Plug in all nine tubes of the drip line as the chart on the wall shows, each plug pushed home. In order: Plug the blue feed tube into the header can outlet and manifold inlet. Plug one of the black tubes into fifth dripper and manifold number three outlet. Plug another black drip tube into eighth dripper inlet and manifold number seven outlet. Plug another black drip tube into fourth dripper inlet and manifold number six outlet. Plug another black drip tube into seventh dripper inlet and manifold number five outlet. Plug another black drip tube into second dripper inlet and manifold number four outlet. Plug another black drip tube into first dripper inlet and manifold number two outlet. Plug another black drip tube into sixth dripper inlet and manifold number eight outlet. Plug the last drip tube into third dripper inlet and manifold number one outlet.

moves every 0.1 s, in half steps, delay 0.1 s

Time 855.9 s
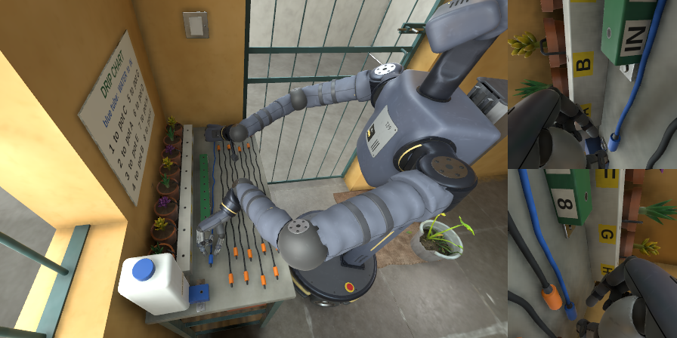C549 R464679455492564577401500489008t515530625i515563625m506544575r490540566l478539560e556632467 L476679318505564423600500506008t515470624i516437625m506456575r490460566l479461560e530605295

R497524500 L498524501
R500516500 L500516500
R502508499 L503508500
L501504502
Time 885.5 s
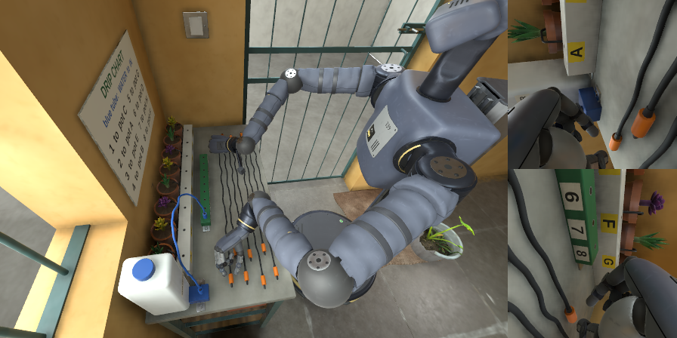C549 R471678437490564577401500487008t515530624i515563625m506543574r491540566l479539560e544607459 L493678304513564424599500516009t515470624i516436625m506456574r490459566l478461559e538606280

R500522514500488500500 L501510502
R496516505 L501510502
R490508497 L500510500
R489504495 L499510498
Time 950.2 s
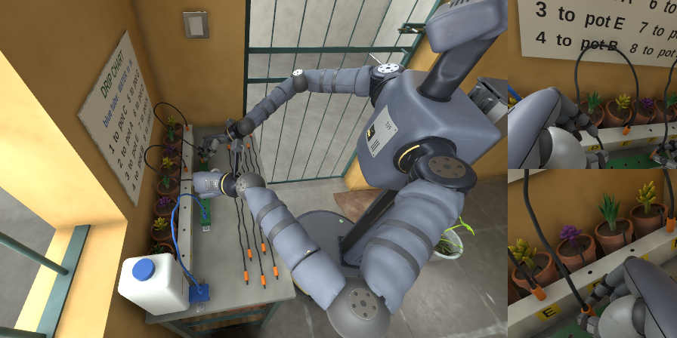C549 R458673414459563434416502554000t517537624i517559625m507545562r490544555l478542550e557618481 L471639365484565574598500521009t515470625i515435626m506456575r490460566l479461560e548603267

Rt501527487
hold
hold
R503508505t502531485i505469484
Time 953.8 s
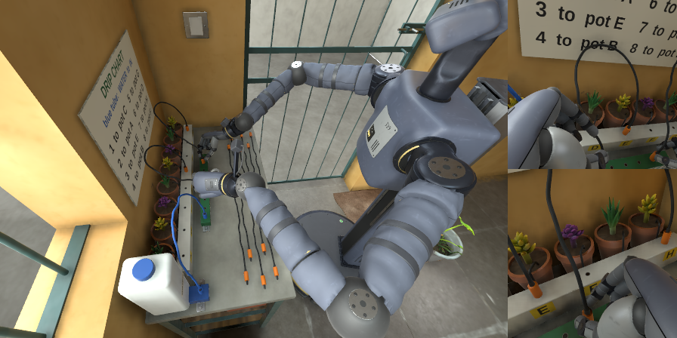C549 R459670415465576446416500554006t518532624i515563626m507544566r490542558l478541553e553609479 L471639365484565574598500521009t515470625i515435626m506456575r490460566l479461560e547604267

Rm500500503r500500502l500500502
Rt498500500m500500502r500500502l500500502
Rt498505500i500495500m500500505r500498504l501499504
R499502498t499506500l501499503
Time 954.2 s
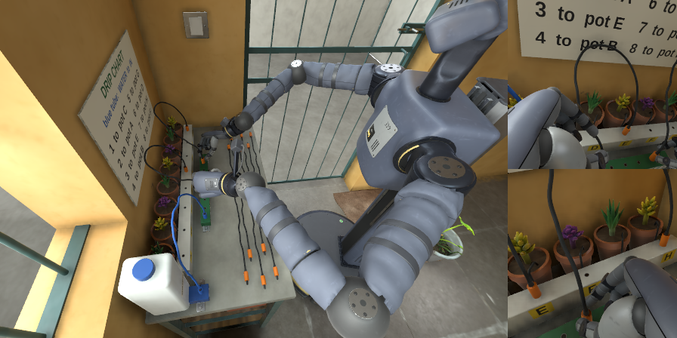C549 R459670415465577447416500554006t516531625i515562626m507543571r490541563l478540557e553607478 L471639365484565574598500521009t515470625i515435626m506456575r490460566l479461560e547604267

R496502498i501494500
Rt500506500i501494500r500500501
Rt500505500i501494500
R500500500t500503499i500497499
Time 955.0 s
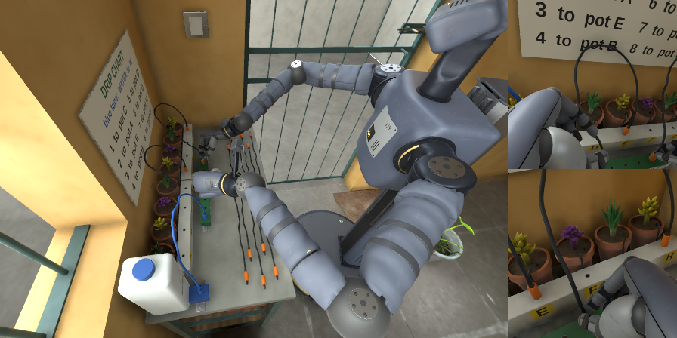C549 R458670415465577447416500554000t515537625i516553626m507543573r490540565l479539558e552608478 L471639365484565574598500521009t515470625i515435626m506456575r490460566l479461560e547604267

R503526500m500500497r500500497
R501534502m500500497r500500497l500500498
R502540503t503531485i506469484m500500497r500500497l500500498
R502548503t502526489i505475488m500500497l500500498
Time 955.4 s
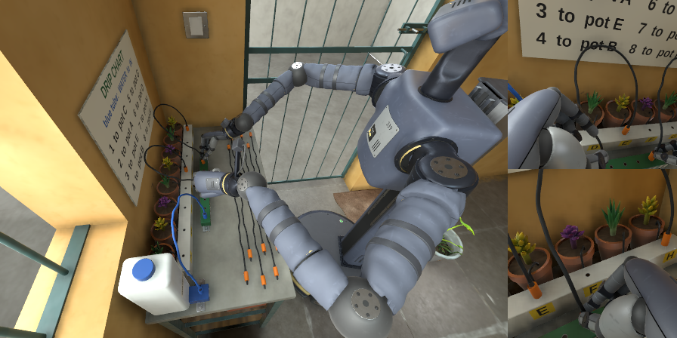C549 R458671415464576446416499554000t516539625i516553626m507544568r490540561l479540555e553609478 L472638365484565574598500521009t515470625i515435626m506456575r490460566l479461560e547604267

R502556503t501521493i503480492m500500497r500501498l500501498
R502556503t500515495i502485494m500501499l500501499
R502552503t499510497i500489496m500500501r500501501l500500501
R501536502t499511496i500487495m500500503r500501502l500500502e495500493
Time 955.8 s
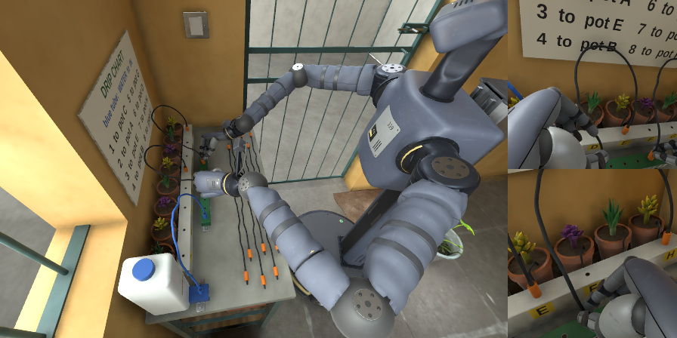C549 R458671415463575445416498554000t517540625i518555627m507544566r490541558l478541553e553611478 L472638365483565574598501521009t515470625i515435626m506456575r490460566l479461560e547604267

R501518502t498510497i501488496r500500502l501499502
R500508497
R500502497m500500502r500500502l500500502
R500500497
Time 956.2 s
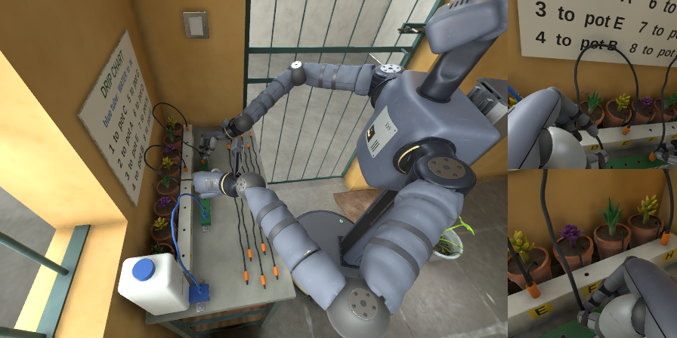C549 R458671415465577446416499554000t517540625i516555626m507544568r490541561l479540555e553609478 L471639365484565574598500521009t515470625i515435626m506456575r490460566l479461560e547604267

hold
hold
R500502500t499508497i501490497
R500500500t499500499i500498499m500500502r500499502l501500501
Rt499492499i500506499m500500504r500500502l500500502
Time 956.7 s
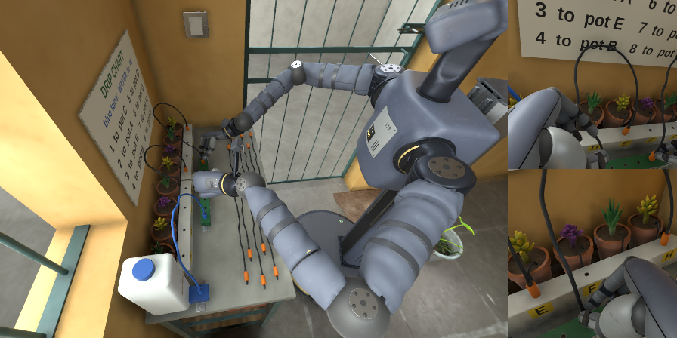C549 R458671415465577447416500554000t516540625i516555626m507544570r490541562l478540556e553608478 L471639365484565574598500521009t515470625i515435626m506456575r490460566l479461560e547604267

Rt499490500i499509499r500500502
Rt499490500i499510499r500500502
Rt500495500i499505500l500499501
Rt500499500
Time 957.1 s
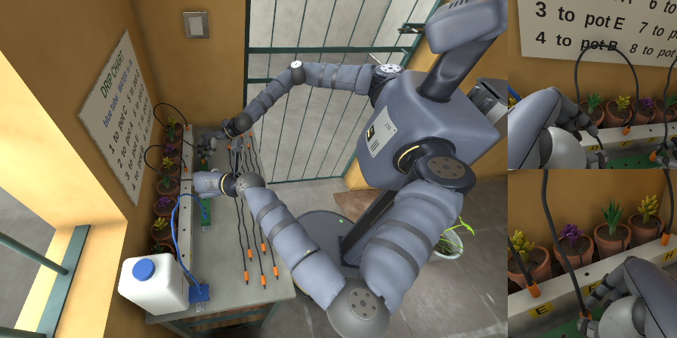C549 R458671415465577447416500554007t515531625i515563625m507544574r490541565l478540558e553608478 L471639365484565574598500521009t515470625i515435626m506456575r490460566l479461560e547604267

hold
Rl501500501
hold
hold
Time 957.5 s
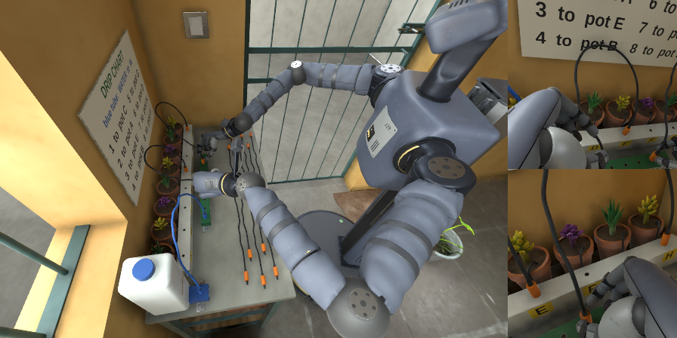C549 R458671415465577447416500554009t515529625i515564625m507544574r490541566l478539559e553608478 L471639365484565574598500521009t515470625i515435626m506456575r490460566l479461560e547604267

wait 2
R499498498
hold
R499498496
hold
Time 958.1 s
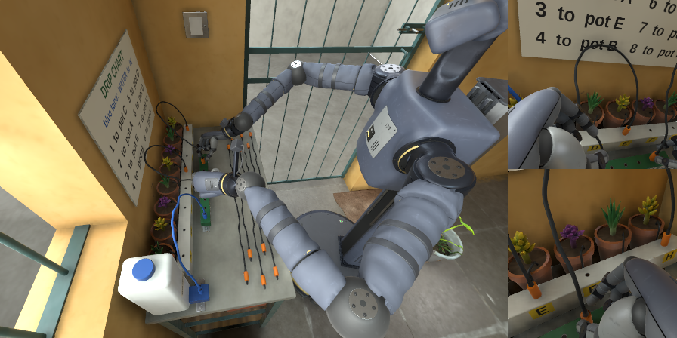C549 R458671415465577447416500554009t515530625i515564625m507544574r490541566l479539560e552608478 L471639365484565574598500521009t515470625i515435626m506456575r490460566l479461560e547604267

R499500498
hold
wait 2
Rt500506500i500495500
hold
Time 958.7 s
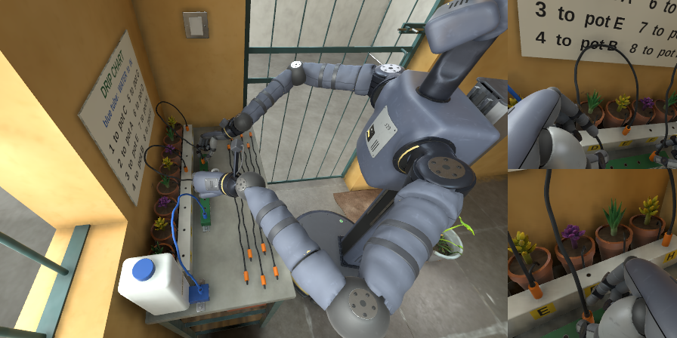C549 R458671414465577447416500554009t515530625i515564625m507544574r490541566l479539560e552608477 L471639365484565574598500521009t515470625i515435626m506456575r490460566l479461560e547604267

Rt500505500i501494500
Rt500505500i501494500
Rt500505500i501495500
Rt500505500i501494500
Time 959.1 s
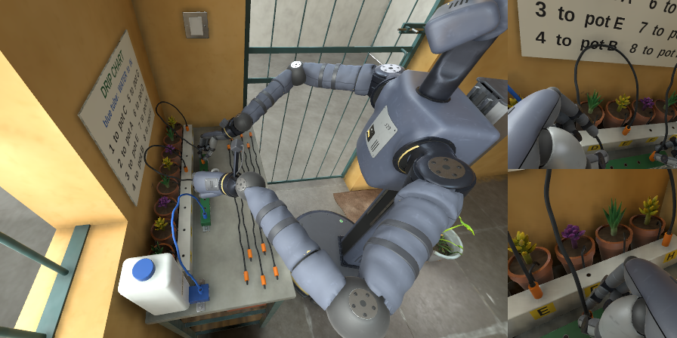C549 R458671414465577447416500554000t515536625i516558626m507544574r490541566l479539560e552608477 L471639365484565574598500521009t515470625i515435626m506456575r490460566l479461560e547604267

Rt501507498i501492498
Rt502520493i504479492m500500498r500500498l500500498
Rt503532486i506469485m500500497r500500497
Rt503526489i505474488m500500497l501500497
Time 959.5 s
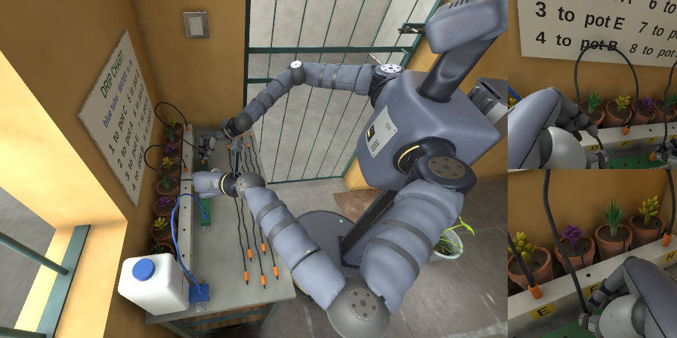C549 R458670414465577447416500554000t515538625i516555626m507544573r490541565l479539559e552608477 L471639365484565574598500521009t515470625i515435626m506456575r490460566l479461560e547604267

Rt501517494i503483494m500500497r500500497
Rm500500497l501500498
Rm500500497r499500497l500500498
Rt502520492i504479491m500500497l500500498
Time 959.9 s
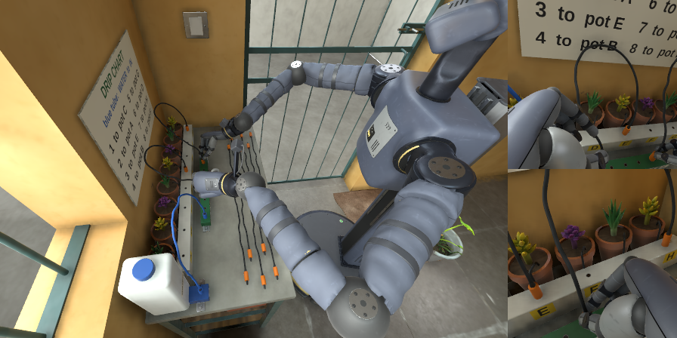C549 R458670414465577447416500554000t515539625i516555626m507544569r491541562l479539556e552608477 L471639365484565574598500521009t515470625i515435626m506456575r490460566l479461560e547604267

Rt502524491i504476490m500500497r500500497l500500498
R500504500t503528488i505472487m500500497l500501498
R504508502t503525490i505475489m500500497r500501497l500501498
R504514502t503528488i505472487m500501498l500501498
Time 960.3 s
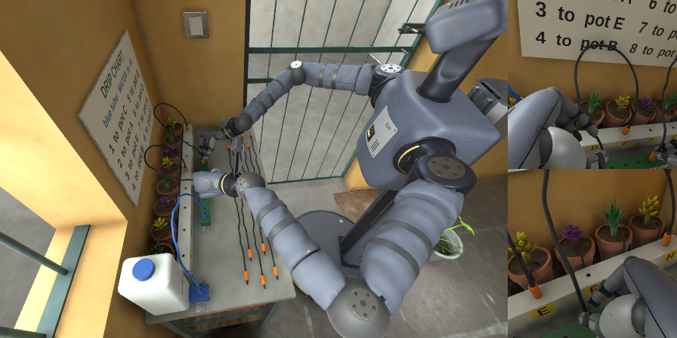C549 R458670414465577447416500554000t515539625i517555626m507544565r490540558l479540553e552608477 L471639365484565574598500521009t515470625i515435626m506456575r490460566l479461560e547604267

R502522503t503530486i506469485m500501498
R501526502t504533484i507467482r500501499l500501499
hold
R501524502r500502499
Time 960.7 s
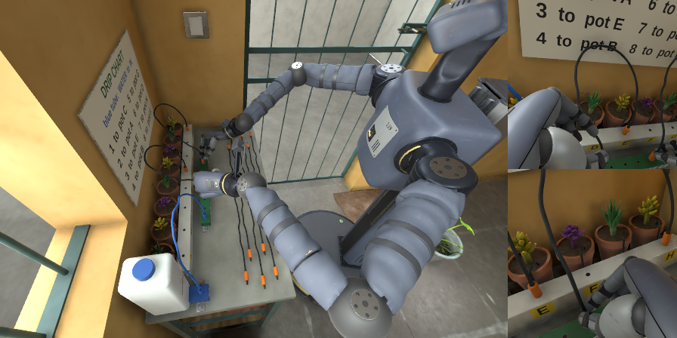C549 R458671414464576446416499554000t516539625i516554626m507545563r490541556l478541552e553609478 L471638365484565574598500521009t515470625i515435626m506456575r490460566l479461560e547604267

hold
hold
hold
hold
hold
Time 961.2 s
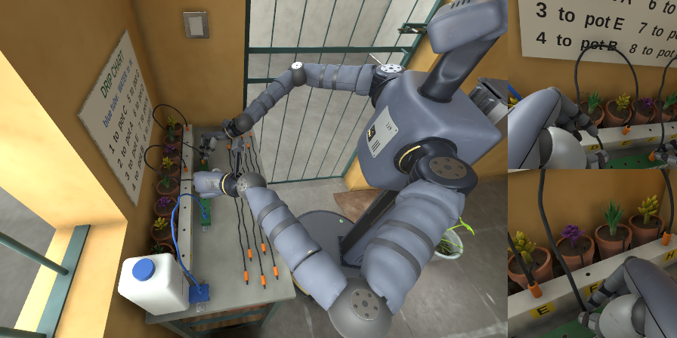C549 R458671414464576446416499554000t516539625i516554626m507545562r490543556l478542551e553609478 L471638365484565574598500521009t515470625i515435626m506456575r490460566l479461560e547604267

hold
R502526503
R503528505
R505532507
R503538505
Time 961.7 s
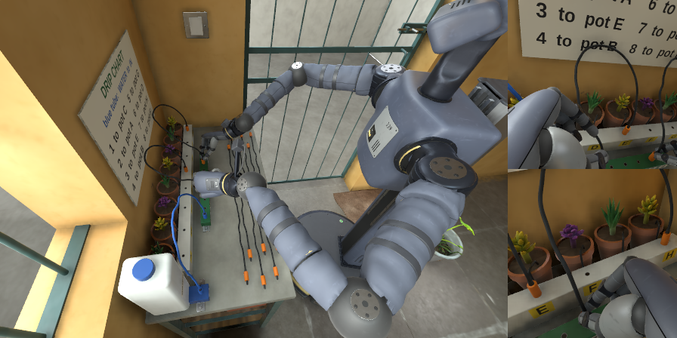C549 R459671415464576446416499554000t516539625i517554626m507545562r490543556l478542551e553610478 L471638365484565574598500521009t515470625i515435626m506456575r490460566l479461560e547604267

R503542505
R503546505
R502552506
R502548503e499512491
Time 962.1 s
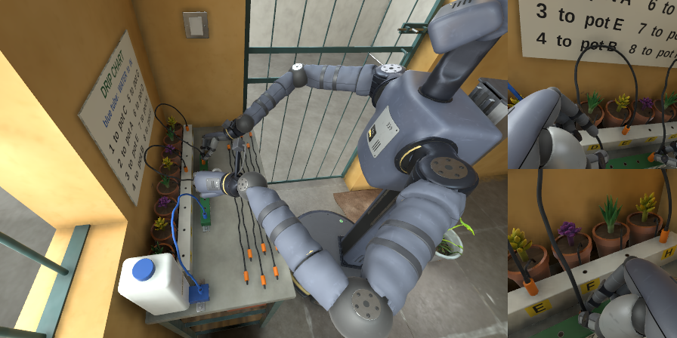C549 R459672416463576446416498554000t516539625i517554626m507545562r490543556l478542551e554611478 L472638365484565574598500521009t515470625i515435626m506456575r490460566l479461560e547604267

R505548504
R504544502t502530486i505471485
R502526499t501525490i504476489m500500501r499500501
R499508496t500519493i503481493m500500502l501500501
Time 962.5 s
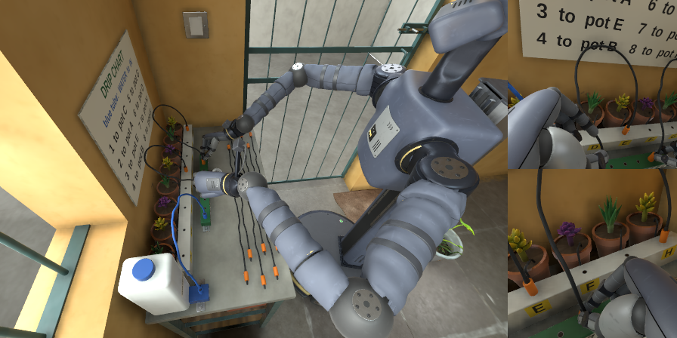C549 R459673416463575446416498554000t517539625i517554626m507545562r490543556l478542551e553611478 L472638365484565574598500521009t515470625i515435626m506456575r490460566l479461560e547604267

R497498492t500513495i502487495m500499503r500499503l501499502
R498494494t500511497i502490497m500499504r500498503l501499503
R500494493t501513496i502489496m500499504r500499503
Rt501515496i502488496r500499502l500499502
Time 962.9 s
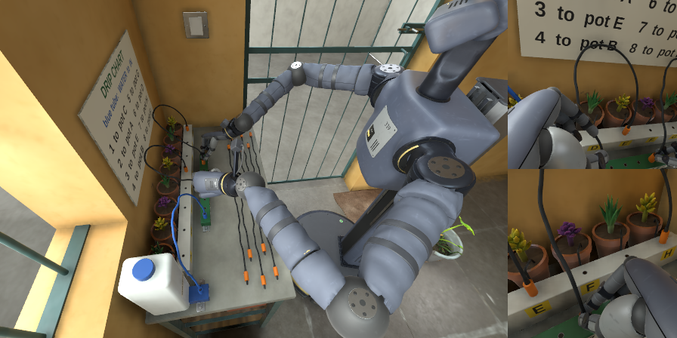C549 R459672415465577447416500555000t515538625i517554626m507544566r490542559l479541554e553609478 L471639365484565574598500521009t515470625i515435626m506456575r490460566l479461560e547604267

Rt501516495i502485495
Ri502483494
Rt502517494i503482493
Rt502518493i503481493
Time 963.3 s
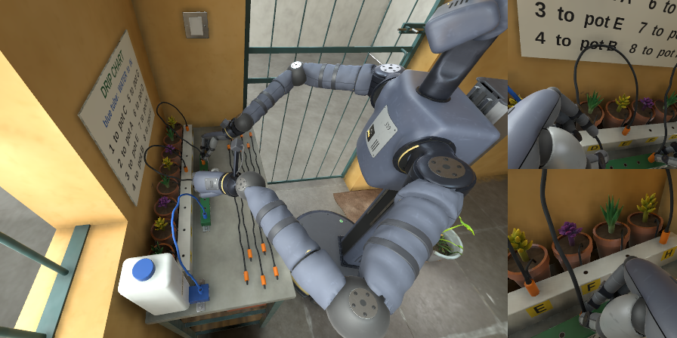C549 R459672415465577447416500555000t514539625i516554626m507544568r490541560l478540555e553609478 L471639365484565574598500521009t515470625i515435626m506456575r490460566l479461560e547604267

Rt502519493i503480492m500500499l501501499
Rt502520492i499479491r500501499
R498496494
hold
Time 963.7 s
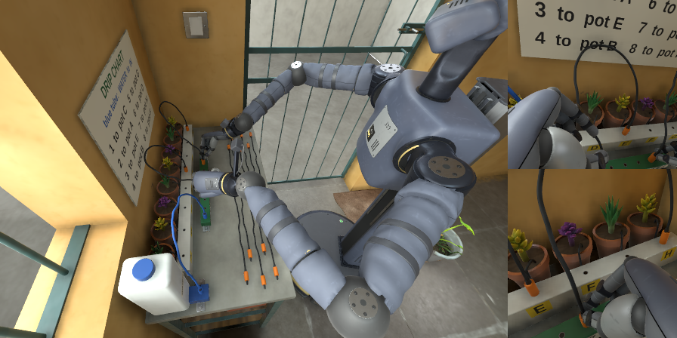C549 R459671415465577447416500555000t511543624i519554626m507544567r490542560l479540554e553609478 L471639365484565574598500521009t515470625i515435626m506456575r490460566l479461560e547604267

Rt506518493i502478491m500500499
hold
R502504499t505509496i501488495m500500502r500499501l500500501
R502508499t505495500i499502499m499500506r500500503l500499504
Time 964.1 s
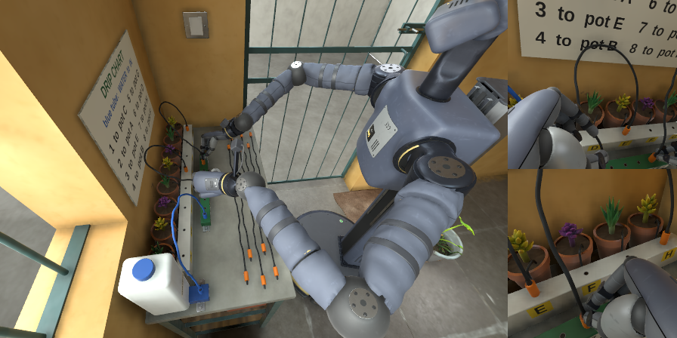C549 R458671415465577447416500555000t510543624i517553626m507544567r490542560l479541554e553609478 L471639365484565574598500521009t515470625i515435626m506456575r490460566l479461560e547604267

R502506499t504488500i498510499m499500506r500501504
R502498499t504487501i498511499m500500505r500501503l500499504 L503500500497500500500
R501486502t503488501m500500502r500500502l500500502 L514500502489500498500
R505474511t501496500i500503500m500500501l500500501e501476512 L527498500480502497500
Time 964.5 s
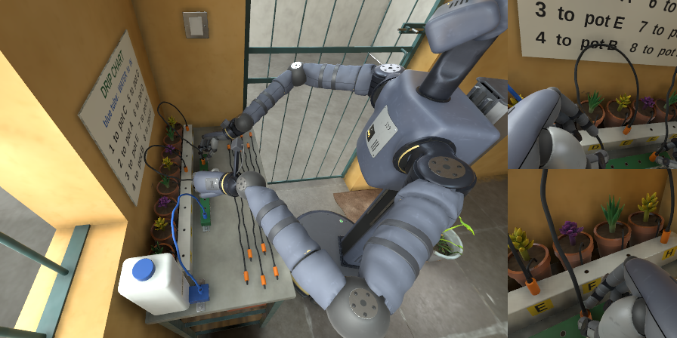C549 R459671415465577447416500554006t515531624i515562625m506544574r490542564l478539559e553609478 L471639365484567573598500521009t515470625i515435626m506456575r490460566l479461560e547603267

R511466519t499500500r500499501 L542500490474502494500e501470494
R515460524503500498500t499502500 L548502474469500495500
R516458523512496496500r500499501 L543504460469500495500
R515456521521492495500 L536506450468502493500
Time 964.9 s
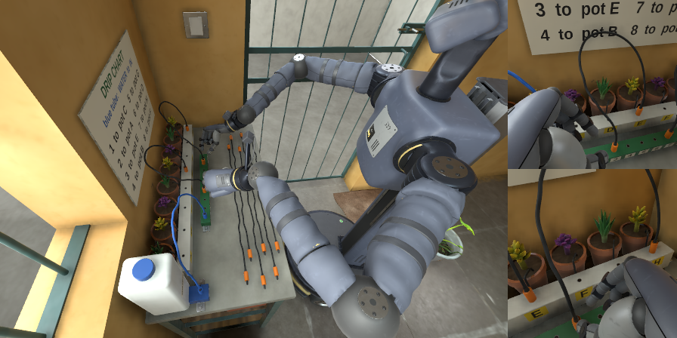C549 R461664419466578448416499554009t515530624i516563625m506544574r490541565l478539559e554603482 L480639361487580558598501521009t515470625i515435626m506456575r490460566l479461560e548598266

R514456520528488495500r500499501 L529508448468502493500
R515456521531488492500 L526508447468500493500
R518458522533488491500 L524506447468500493500
R518460522534488493500e503440498 L524506447468502493500
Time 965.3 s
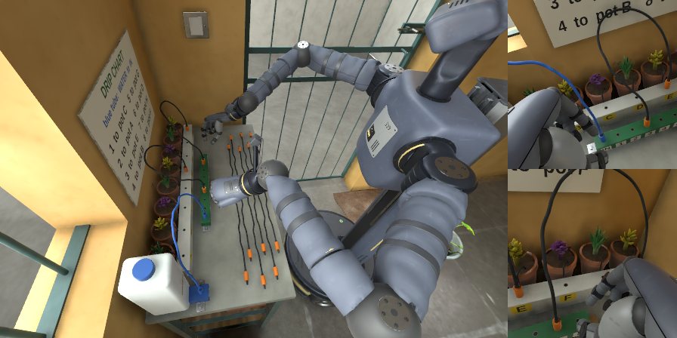C549 R464656424472588461412493547008t515530624i516563625m506544574r490540566l478539559e555592485 L486641350491591540598501520009t515470625i515435626m506456575r490460566l479461560e551595263

R521462522534486493500 L521508446468502493500e510484490
R523466523534486493500 L521508446469500495500
R527472525534488493500 L521508446468500496500
R530486525533488491500 L524512447467502494500
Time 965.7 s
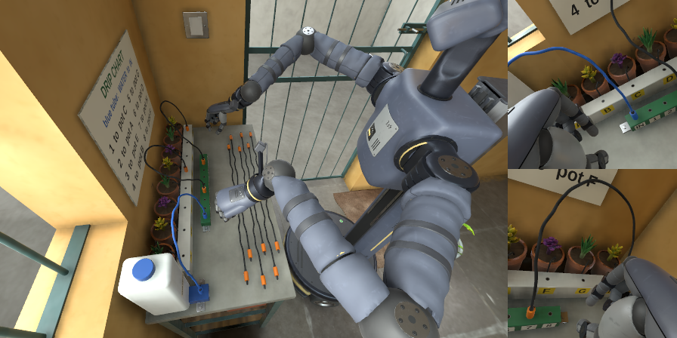C549 R470647430481597486407486534008t515530624i516563625m506544574r490540566l478539559e556579484 L492643335496599515598502519009t515470625i515435626m506456575r490460566l479461560e554591260

R531502522533488494500 L522514448468502493500
R532524517533488494500 L520520449468500493500
R525538512534488493500 L520526452468500493500
R517544507534488493500 L519532455468500493500
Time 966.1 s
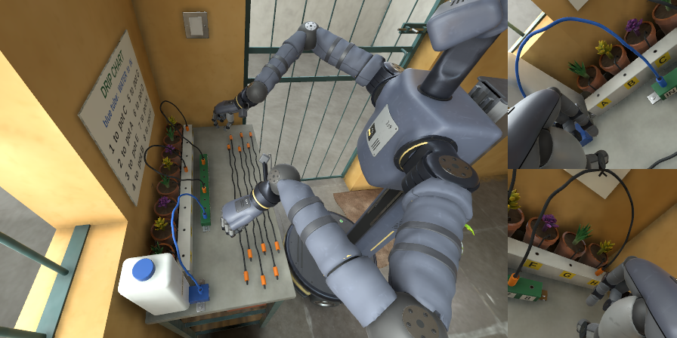C549 R477649436486599509404484522008t515530624i516563625m506544574r490540566l478539559e557575484 L497647323500600490598502518009t515470625i515435626m506456575r490460566l479461560e556591259

R514548502533488491500 L517540458468500493500
R513550501533486491500 L516546464469502495500e485506510
R511550502534486493500 L515552470469502495500
R510550503533488494500e479538473 L514554475467500494500
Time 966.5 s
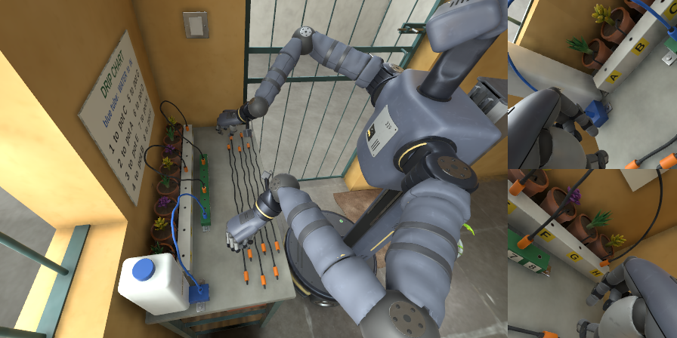C549 R480660437489594533401486508008t515530624i516563625m506544574r490540566l478539559e552577478 L501656313505594467599501517009t515470625i515435626m506456575r490460566l479461560e555593260

R507550500533488494500e479546473 L511558480467500494500
R506552501534488493500e480550472 L510560486469500495500
R507550500534488493500e483550473 L509558489469500495500
R507544500533488494500e485550476 L506554491469502495500
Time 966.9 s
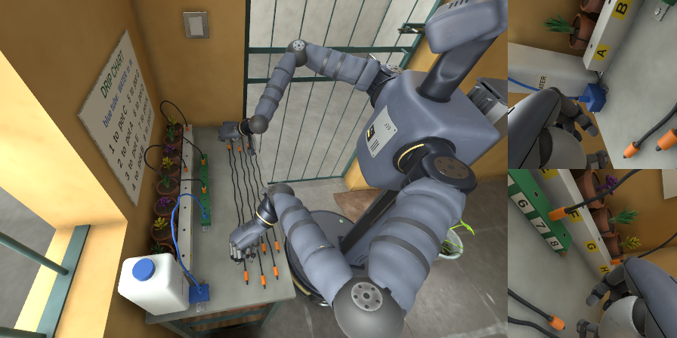C549 R482670439490583555401491496008t515530624i516563625m506544574r490540566l478539559e548586472 L503668308508583446599501517009t515470625i515435626m506456575r490460566l479461560e548597266

R506536498533488494500 L505546494468502493500
R506530498533488494500e489532471 L505536497469500495500
R504522499527490496500e493534480 L503524498475500496500
R502512499519494496500 L502514499483500497500
